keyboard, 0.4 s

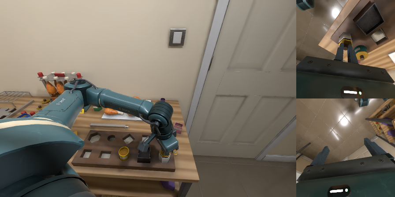R 499 193 -65, 0 100 0, -83 0 56, 110. L 68 437 271, 15 99 8, -44 0 90, 13. Base. Head 34 34. Camera 523, 0 57 82, 100 0 0

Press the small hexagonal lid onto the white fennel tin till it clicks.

L> d1 f24 x13
